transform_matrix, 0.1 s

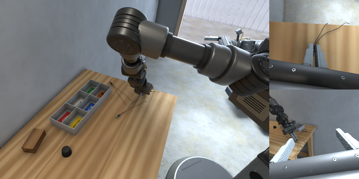R 465 -17 256, 45 89 -7, 88 -43 22, 110. L 458 358 27, 29 -45 -84, -83 -55 0, 7. Camera -147 774 673, 65 -38 -66, -43 -90 10
right matrix: -0.163 0.876 0.454 0.465 0.160 -0.430 0.888 -0.017 0.974 0.217 -0.070 0.256; gripper: 0.110
left matrix: 0.466 -0.834 0.295 0.458 -0.704 -0.552 -0.447 0.358 0.536 0.001 -0.845 0.027; gripper: 0.007

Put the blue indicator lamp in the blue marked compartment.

right matrix: -0.163 0.876 0.454 0.464 0.160 -0.431 0.888 -0.017 0.973 0.218 -0.070 0.256
left matrix: 0.517 -0.788 0.335 0.455 -0.662 -0.615 -0.427 0.382 0.543 -0.001 -0.840 0.054; gripper: 0.006
